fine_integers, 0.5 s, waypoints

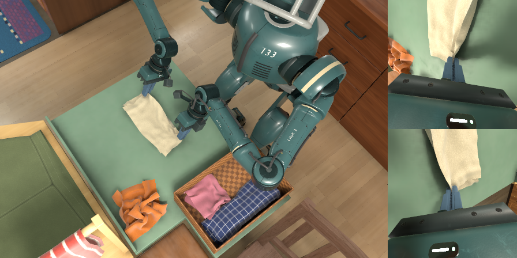R 414 -186 29, 46 0 -89, 89 0 46, 2. L 412 28 30, 44 0 -90, -90 -1 -44, 3. Base. Camera 734 437 1212, -28 -31 -91, -79 61 4
41414,-18614,2933,19618,19571,4751,212,41186,2784,2956,-19735,19595,-4636,259,0,0,0

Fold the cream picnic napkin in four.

40142,-18595,1886,19551,19519,4831,0,39876,2810,1899,-19681,19536,-4726,0,-2,-3,0
